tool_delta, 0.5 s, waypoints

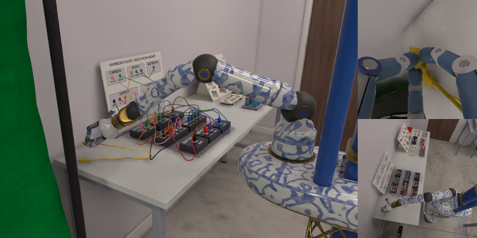R -366 504 1104, -81 58 13, 56 82 -14, 7, tips 0 -8 144, 12 4 146, -13 4 146. Base. Camera 1375, 0 34 94, 100 0 0

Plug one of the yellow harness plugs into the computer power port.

R546453408491500551493t500511494i478490486m522491487 B500500500
